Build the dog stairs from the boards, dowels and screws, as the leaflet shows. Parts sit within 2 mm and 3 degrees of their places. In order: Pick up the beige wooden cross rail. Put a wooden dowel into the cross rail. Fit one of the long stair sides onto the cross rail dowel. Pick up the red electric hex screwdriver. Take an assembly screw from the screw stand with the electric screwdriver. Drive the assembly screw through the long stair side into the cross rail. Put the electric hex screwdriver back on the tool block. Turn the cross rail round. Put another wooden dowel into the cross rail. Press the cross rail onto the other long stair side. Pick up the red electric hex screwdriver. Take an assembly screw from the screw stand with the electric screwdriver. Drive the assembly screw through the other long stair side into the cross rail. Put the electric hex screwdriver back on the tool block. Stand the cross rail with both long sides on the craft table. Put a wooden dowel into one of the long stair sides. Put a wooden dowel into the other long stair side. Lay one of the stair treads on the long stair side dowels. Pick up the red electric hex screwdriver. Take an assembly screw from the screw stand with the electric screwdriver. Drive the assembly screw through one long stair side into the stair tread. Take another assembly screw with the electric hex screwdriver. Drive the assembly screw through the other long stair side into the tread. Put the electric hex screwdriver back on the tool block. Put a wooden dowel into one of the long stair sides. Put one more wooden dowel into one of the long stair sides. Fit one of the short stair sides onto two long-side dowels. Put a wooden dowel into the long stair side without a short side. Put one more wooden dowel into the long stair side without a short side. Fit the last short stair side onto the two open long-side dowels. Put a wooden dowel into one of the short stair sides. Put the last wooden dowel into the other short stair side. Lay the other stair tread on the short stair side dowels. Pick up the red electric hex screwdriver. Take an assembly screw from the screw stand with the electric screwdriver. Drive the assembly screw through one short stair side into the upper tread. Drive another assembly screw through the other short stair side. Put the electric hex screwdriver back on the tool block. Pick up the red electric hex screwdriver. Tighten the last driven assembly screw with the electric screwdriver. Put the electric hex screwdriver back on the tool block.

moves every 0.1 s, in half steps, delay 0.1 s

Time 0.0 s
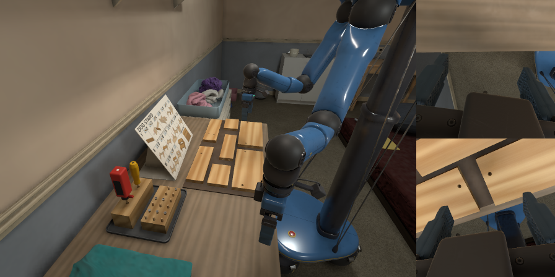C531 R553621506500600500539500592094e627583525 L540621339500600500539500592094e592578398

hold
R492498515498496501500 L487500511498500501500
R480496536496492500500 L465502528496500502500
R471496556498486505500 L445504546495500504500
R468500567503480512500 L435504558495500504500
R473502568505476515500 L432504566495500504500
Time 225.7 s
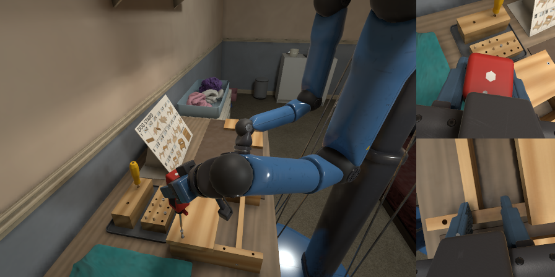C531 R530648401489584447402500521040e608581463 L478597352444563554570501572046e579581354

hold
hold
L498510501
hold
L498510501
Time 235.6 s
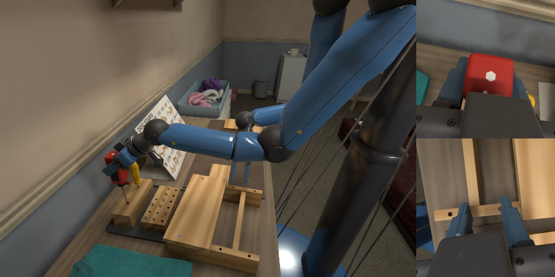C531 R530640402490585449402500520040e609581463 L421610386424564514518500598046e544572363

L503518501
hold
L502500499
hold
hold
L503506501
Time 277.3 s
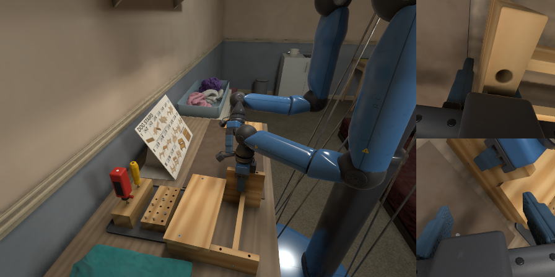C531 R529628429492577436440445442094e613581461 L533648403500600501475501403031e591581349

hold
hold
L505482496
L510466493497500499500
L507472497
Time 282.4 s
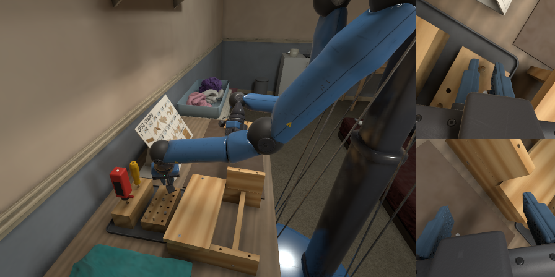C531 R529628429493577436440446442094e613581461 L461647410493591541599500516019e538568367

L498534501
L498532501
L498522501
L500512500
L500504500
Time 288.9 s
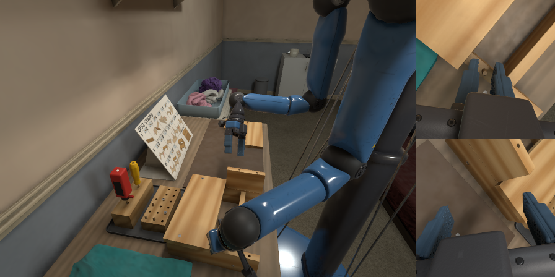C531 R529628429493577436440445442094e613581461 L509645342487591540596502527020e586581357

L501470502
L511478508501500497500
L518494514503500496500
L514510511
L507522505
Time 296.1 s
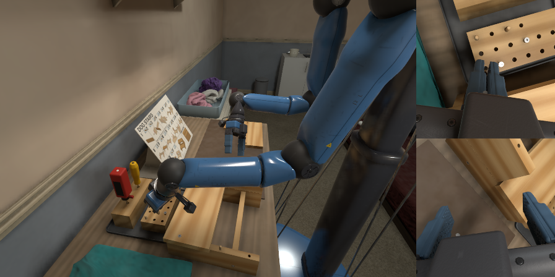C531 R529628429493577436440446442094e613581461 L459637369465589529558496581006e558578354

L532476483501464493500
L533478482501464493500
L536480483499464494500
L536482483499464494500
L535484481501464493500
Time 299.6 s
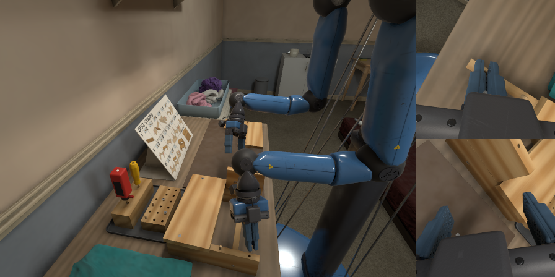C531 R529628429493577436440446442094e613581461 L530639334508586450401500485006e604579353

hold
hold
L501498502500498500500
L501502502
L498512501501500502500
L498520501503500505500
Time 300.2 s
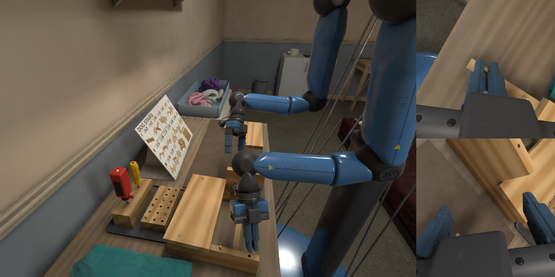C531 R529628429493577436440445442094e613581461 L530639334508586450401500485006e604579353

L500518500
L500514500
L500512500
L500508500
L500504500
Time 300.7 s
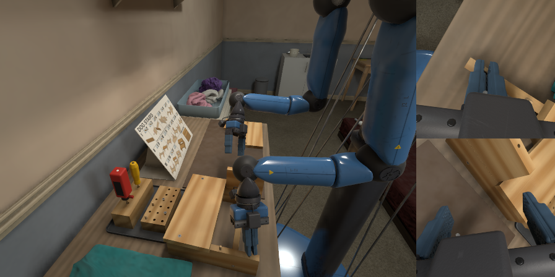C531 R529628429493577436440446442094e613581461 L530644334506587451401498484006e605579353

L500504500
hold
hold
L500510500
L500518500
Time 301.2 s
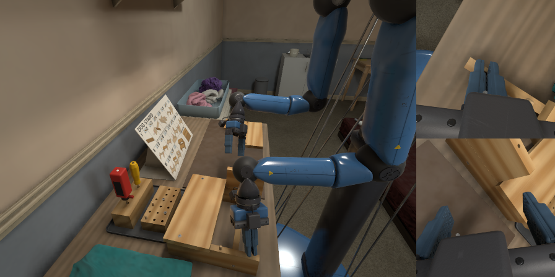C531 R529628429493577436440445442094e613581461 L530644334506587451401498484006e605579353

L500524500
L500522500
L500510500
L500498500502502499514
L500496500
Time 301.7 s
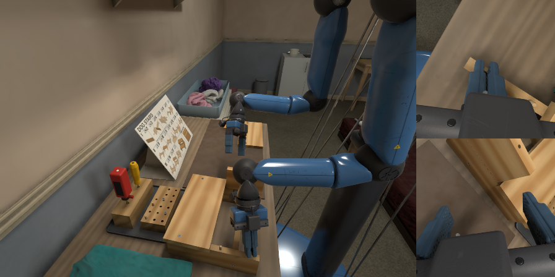C531 R529628429492577436440445442094e613581461 L530646334505586450401497485006e604579353

hold
hold
hold
hold
L500496500
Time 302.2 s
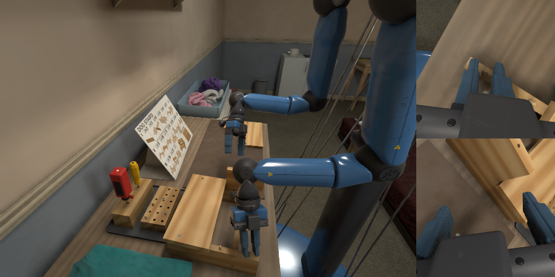C531 R529628429493577436440445442094e613581461 L530645334505587450401498485020e605579353

L499482498
L497470499
L488478494501500497500
L480494490500498496500
L485512492
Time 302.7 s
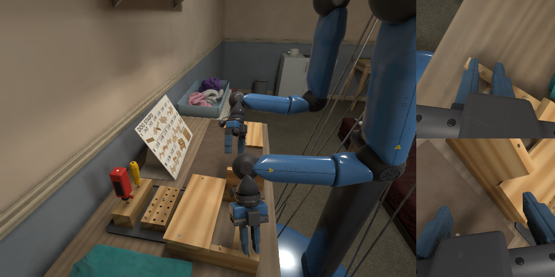C531 R529628429493577436440445442094e613581461 L528641333506587451401499485020e602579353

L495522498499500498500
L500526500
L500528500
L500536500
L500536500
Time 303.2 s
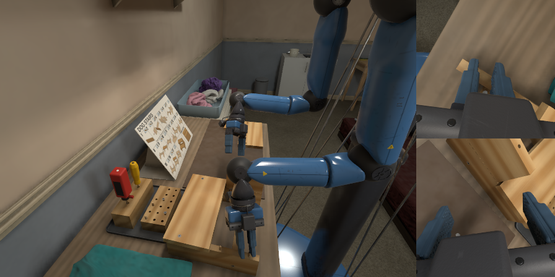C531 R529628429492576436440445442094e613581461 L527644333508586449401500485020e600580354

L500516500
L500494500
L500470500
L500452500
L503466501
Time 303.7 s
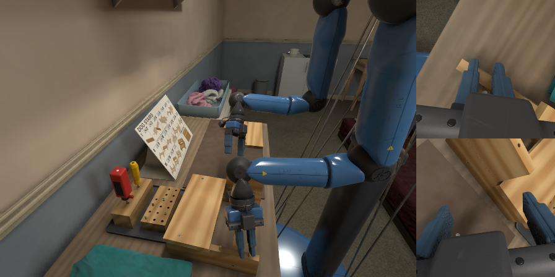C531 R528628429493577436440446442094e613581461 L527642332508586450401501485020e601580354

L503488501
hold
L500500500
R495504503
R483512524504508498500
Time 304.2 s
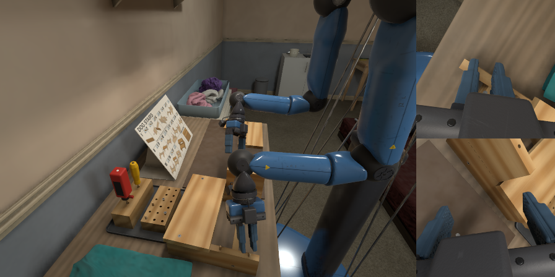C531 R529628429493577436440445442094e613581461 L527637333508587450401500485020e602579354

R470520548507516497500 L500500500
R460526568512520497500
R454530584515524495500
R456532592514526493500
R459532595514524493500
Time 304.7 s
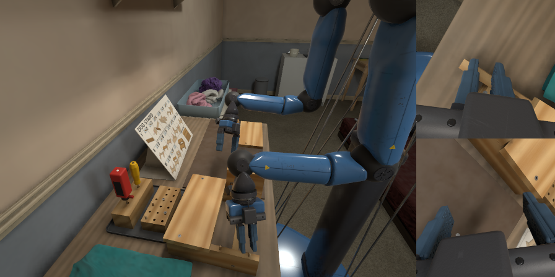C531 R520634443486582444430452447094e606581461 L527638333508587450401500485020e602579354

R466530596514524493500
R472528598514524493500
R480526601514524493500
R485522603516524492500
R490520605516524492500
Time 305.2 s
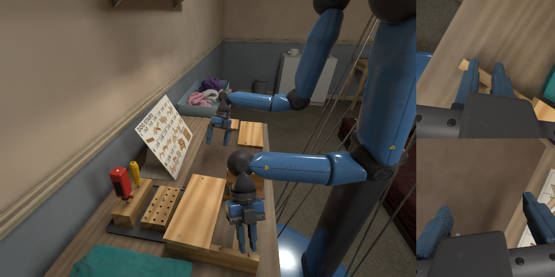C531 R511642470481589458416463460094e596581465 L527638333508587450401500485020e602579354

R497520604514524491500
R503520603514522491500
R507516603514522491500
R514514604513522489500
R519514604513522489500
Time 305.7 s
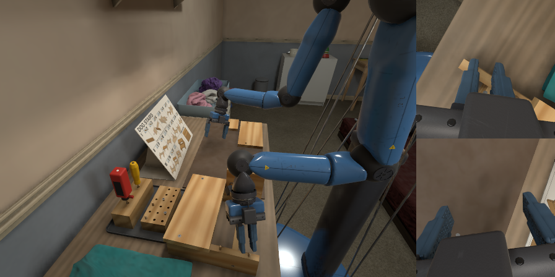C531 R511647501481595475406475477094e587579473 L527638333508587450401500485020e602579354

R524512601513522489500
R530508599511522490500
R536508598510520489500
R540506598510520489500
R546504596510520489500
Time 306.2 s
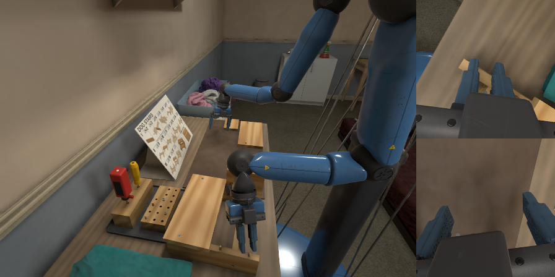C531 R519650529487598487401486495094e583576483 L527638333508587450401500485020e602579354

R550502591510518489500
R556502589510518489500
R557502586510518489500
R556510575508518489500
R550520563506516490500
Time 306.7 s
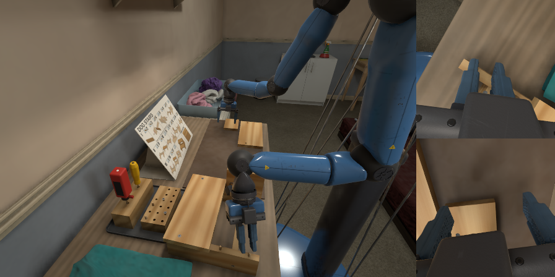C531 R533651553496600497401496512094e582572493 L527638333508587450401500485020e602579354

R532534538505508493500
R514542515503504496500
R504530503
hold
R500500500
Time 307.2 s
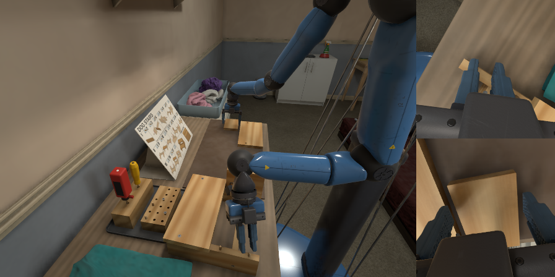C531 R540659561500600499402500518094e580569499 L527638333508586450401500485020e602579354

hold
R500500500
R494500501502498508500
R487502502504498518500
R487504502505500520500
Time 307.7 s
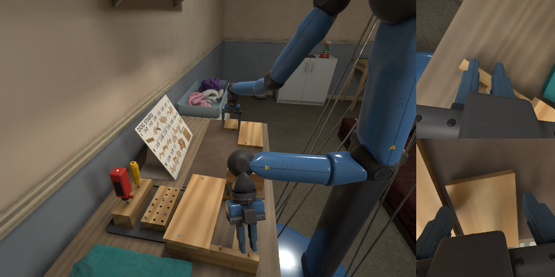C531 R539660561497600500402497518094e580570499 L527638333508587450401500485020e602579354

R488506503503500516500
R492510502501500511500
R496514500
R492510502
R487506502
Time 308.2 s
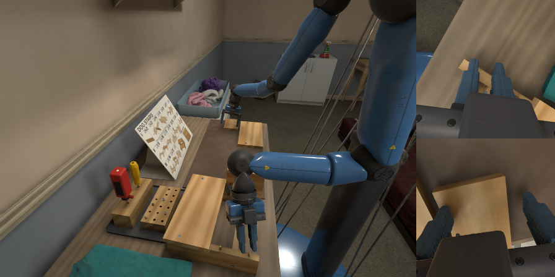C531 R536661561485599502403485517094e583571497 L527638333508587450401500485020e602579354

R486500502
R492492502500500500500
R501488502499500494500
R513490496498500486500
R518492496498500481500
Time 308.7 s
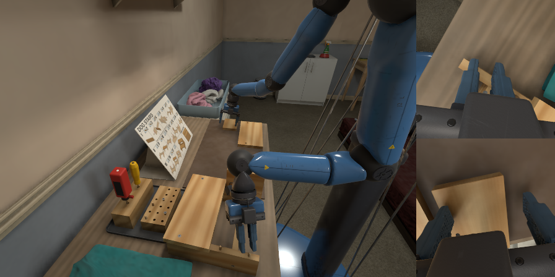C531 R535660562490599502402489517094e580570498 L527638333508586450401500485020e602579354

R518496496498500481500
hold
R503500501498500496500
hold
hold
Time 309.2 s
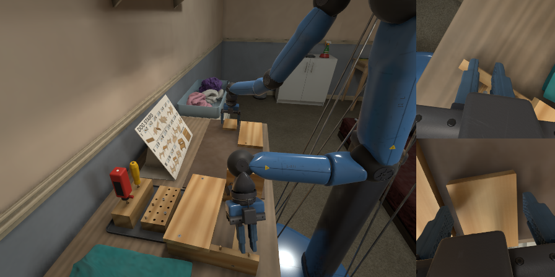C531 R538660561500600500402500518094e579569500 L527638333508587450401500485020e602579354

hold
hold
R499500498
R499500498
hold
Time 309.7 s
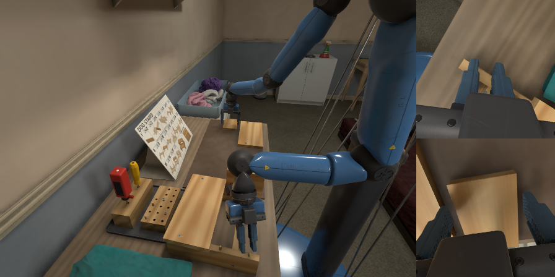C531 R538660561500600500402500518094e578568500 L527638333508587450401500485020e602579354

hold
R500506500498502492500
R498512501497502484500
R496514502498502486500
R498514501498502492500
R504512498
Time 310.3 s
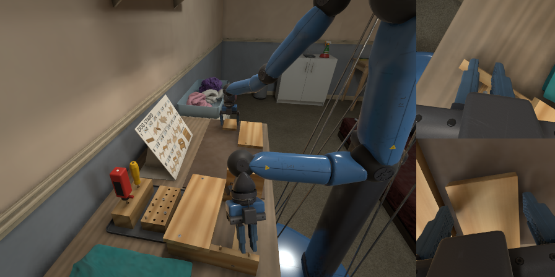C531 R537662561509600498402509519094e571562507 L527638333508587450401500485020e602579354

R506510499
R506512499503500505500
R503512501503500512500
R499514498502500514500
R498510501503500512500
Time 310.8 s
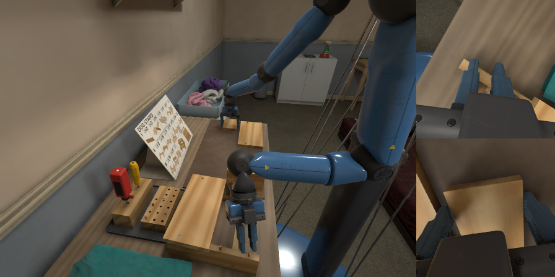C531 R538666561504600499402504519094e574564506 L527638333508587450401500485020e602579354

R498506501
hold
hold
R500500500500500500460
R500498500500500500460
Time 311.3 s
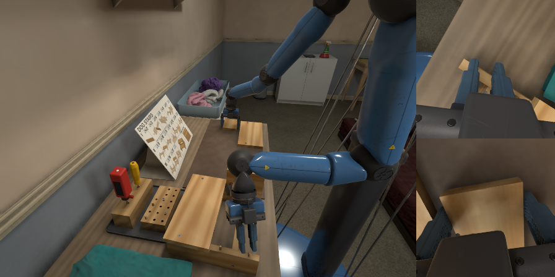C531 R538667561500600500402500520094e575565505 L527638333508586450401500485020e602579354

R500498500500500500460
R500500500500500500490
R500498500500500500490
R500498500500500500490
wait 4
R500474500 L480494523507502505522
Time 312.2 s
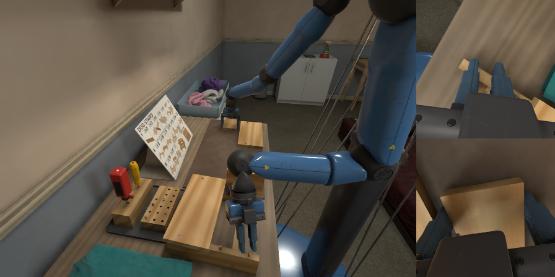C531 R538667561500600500402500520092e575565505 L527638333508586450401500485020e602579354

R495450498501498502500 L460488550516502510500
R472452491508494507500 L447482570522502514500
R445468487515492513500 L441478580524502517500
R423484479519490517500 L439472585526502517500
R411494472523486520500 L441470586527504516500
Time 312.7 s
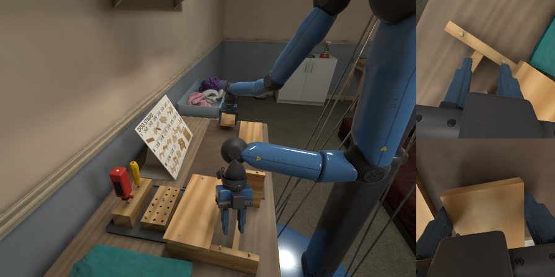C531 R532658559495600506401494516092e579571496 L516634347498593463401492486042e596580353

R409498464524484522500 L444466587527504516500
R411496458523486525500 L448462587527502514500
R415492452522486527500 L453456587527502514500
R420490445522484527500 L455452586528502513500
R425486441520484528500 L457450585528502513500
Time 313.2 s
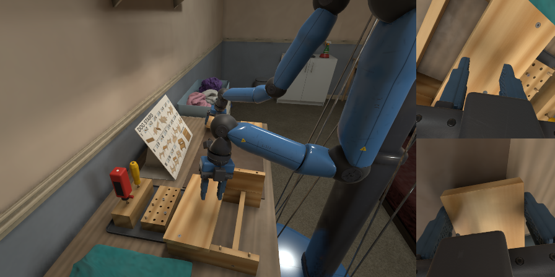C531 R507657549473593524404472499092e579575484 L502624370484598487403482485042e586581355

R428484437518484529500 L457446585527502514500
R433480434518484529500 L460442583526504512500
R439478429516484528500 L464440582528504511500
R446474424514482529500 L468438582528502511500
R450472424515482531500 L471436583527504509500
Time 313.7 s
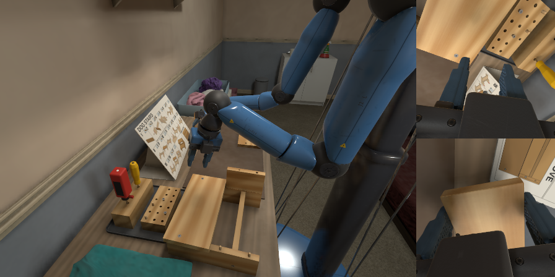C531 R488652531446577533416450479092e584578473 L490609394472595512405474482042e576581359

R456468421515482531500 L475434581526506508500
R460464417512482530500 L479432581526504508500
R466462416510482531500 L484434583528504507500
R472460414510480531500 L490434585528506507500
R477456411510480531500 L497434586527508505500
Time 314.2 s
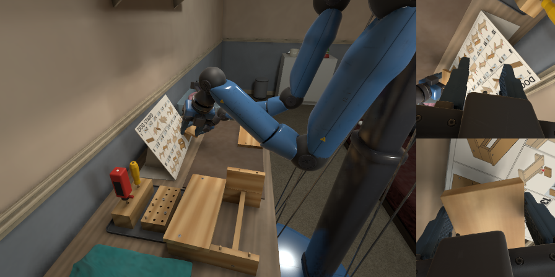C531 R476643509422555530438433459092e592580466 L484591416466587535406472479042e566579364

R480452412508480530500 L502438588526510503500
R484450412506480531500 L507450588524510500500
R491450411506480531500 L507466583521508499500
R494446410506480531500 L501494566513506500500
R498444408506478531500 L493518546506502499500
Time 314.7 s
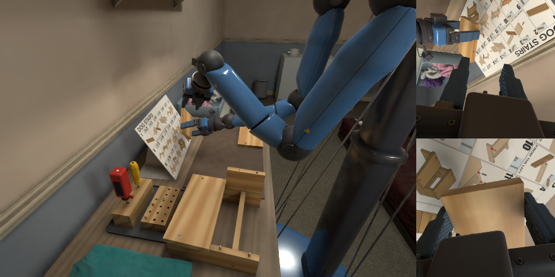C531 R472630486406528517467423445092e599581462 L484577440468576557405475480042e559576371

R501442409504478531500 L493518523
R505440409503478530500
R510438411503478530500
R514438413503478530500
R517438416501478530500
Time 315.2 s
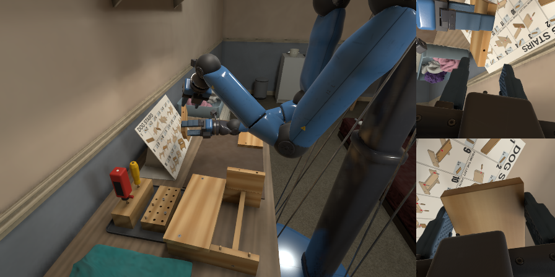C531 R473614461400500498501421439092e605581461 L483579447469575559405476480042e558576373

R519438420501478530500
R517450434500482524500
R512462452502488517500
R508480474501494511500
R503494492
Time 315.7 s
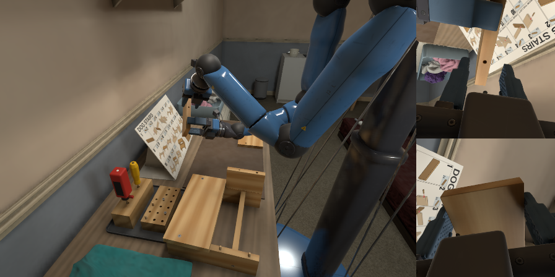C531 R478599442405476481530425441092e606581461 L483579446469575559405476480042e558576373

R500498500500498500500
hold
hold
hold
hold
L496512511
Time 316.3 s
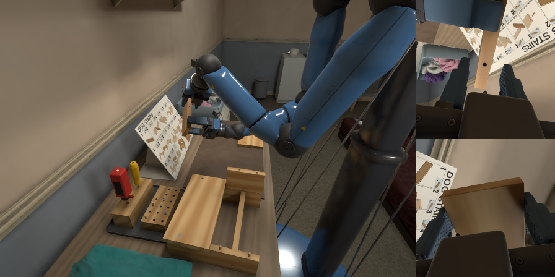C531 R478599441405476480531425441092e606581461 L483579447469575559405476480042e558576373

L492524521
R500500500 L490528525
L489530523
L488530521
L490526520
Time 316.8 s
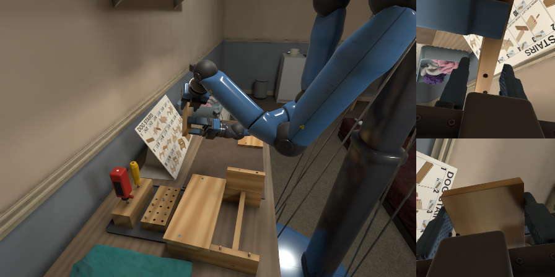C531 R478599441405476480531425441092e606581461 L480587452469575559405476480042e557575375

L494514512
L499504503501500502500
hold
L502498499500500500460
L500498500500500500460
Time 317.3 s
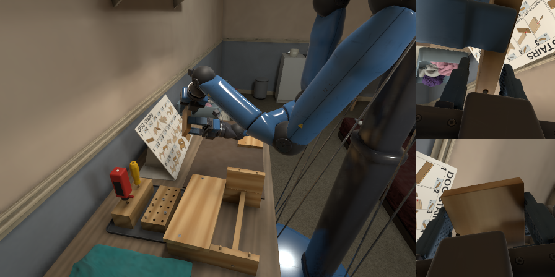C531 R478599441405476480531425441092e606581461 L479589454469574559405476480042e557575375

L500498500500500500460
L500500500500500500460
hold
hold
hold
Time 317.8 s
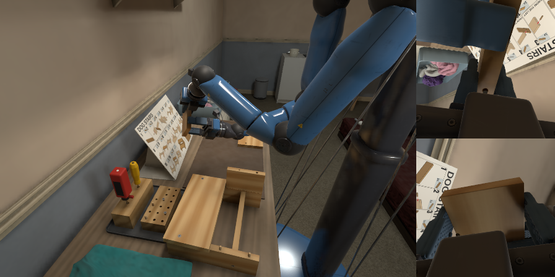C531 R478599441405476480531425441092e606581461 L479589454469574559405476480021e557575375

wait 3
R500498500500500500510
hold
R507500501
R519504502
R527508505
R528506507
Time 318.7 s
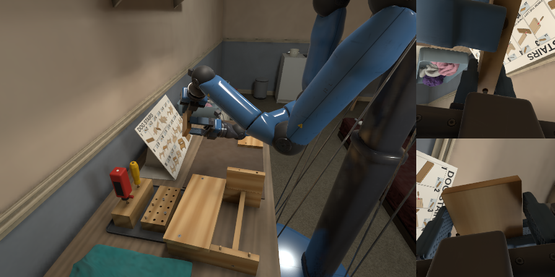C531 R481600442405476480531425441094e609581462 L479589454469574559405476480021e557575375

R520502504
hold
R502500499
hold
hold
